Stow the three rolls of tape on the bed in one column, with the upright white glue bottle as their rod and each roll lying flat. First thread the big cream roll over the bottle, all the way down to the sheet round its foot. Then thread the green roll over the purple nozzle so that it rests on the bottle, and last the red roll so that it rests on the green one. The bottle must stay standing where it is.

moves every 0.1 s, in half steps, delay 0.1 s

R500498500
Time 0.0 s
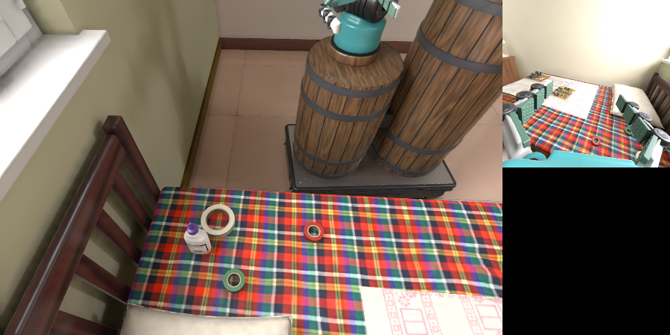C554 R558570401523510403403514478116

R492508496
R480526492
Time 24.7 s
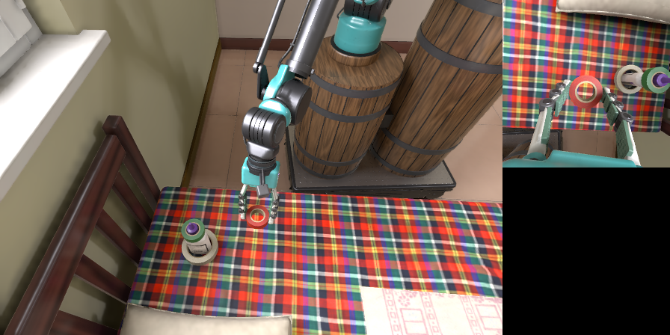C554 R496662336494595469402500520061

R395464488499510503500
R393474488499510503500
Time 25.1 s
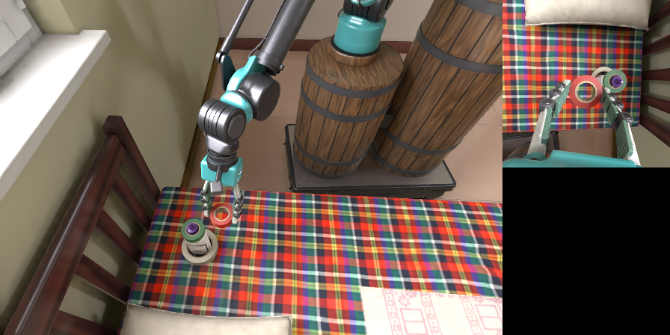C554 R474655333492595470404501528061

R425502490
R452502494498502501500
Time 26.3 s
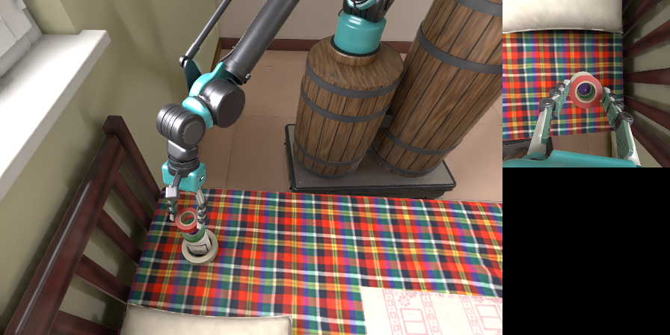C554 R455656330490595469405500531061

R501540504
R501536502
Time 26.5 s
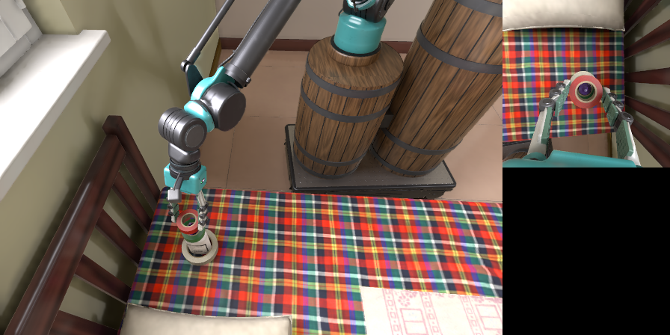C554 R455660330490595469405500531061

R503528501
R503520501
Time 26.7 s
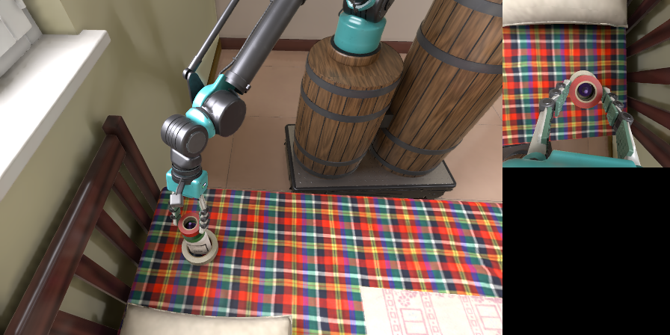C554 R455664331490595469405500531061

R501508502
R501500502
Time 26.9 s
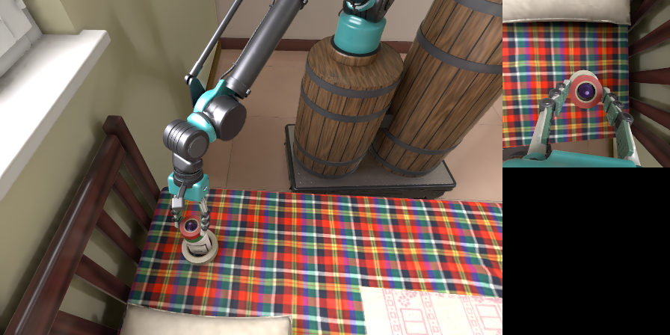C554 R455667330490595469405500531061

hold
hold
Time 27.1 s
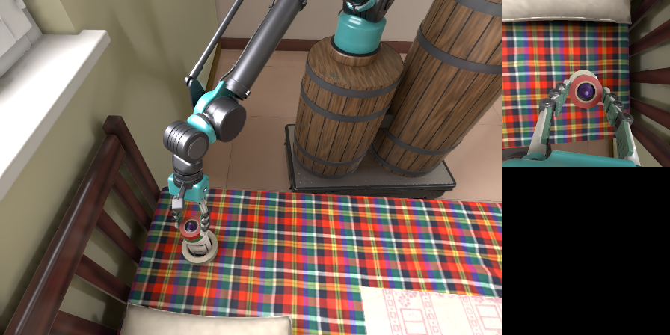C554 R455668331490595469405500531061

R503496501500500500517
hold
hold
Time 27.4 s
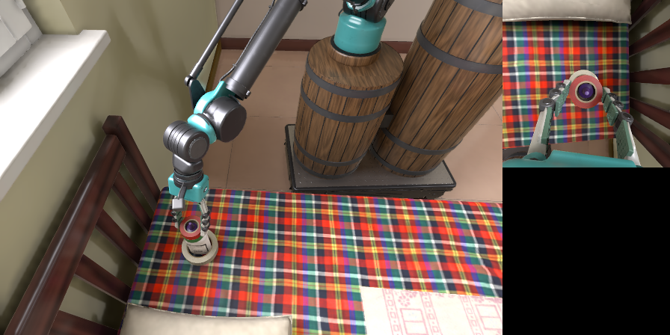C554 R455668331490595469405500531061

hold
hold
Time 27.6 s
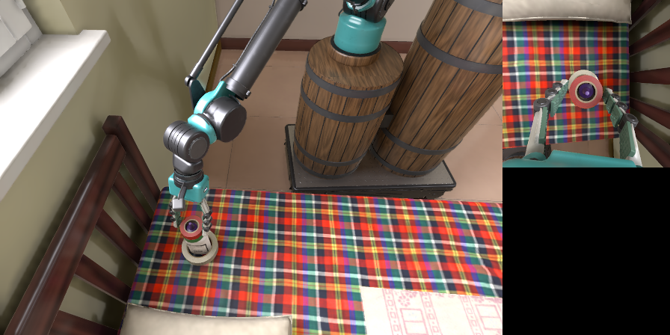C554 R455668331490595469405500531076

hold
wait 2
R502476508
